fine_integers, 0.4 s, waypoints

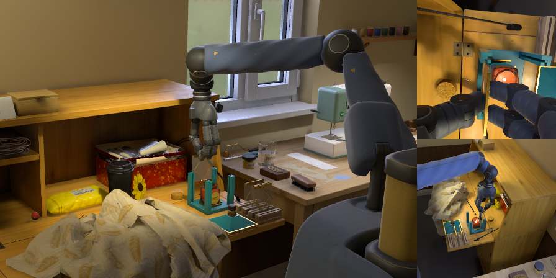R 825 0 169, -9 -1 -100, -98 -16 9, 0, tips 0 -10 176, 15 9 177, -15 9 177. Base. Camera -824 900 740, 84 -47 -27, -48 -88 3
82495,12,16882,23388,-19955,-942,0,0,-1048,17584,1517,924,17730,-1517,926,17749,0,0,0

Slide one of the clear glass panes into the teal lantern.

82489,-117,12011,23407,-19964,-951,0,0,723,16690,1517,-376,17125,-1517,-352,17156,-2,-2,1
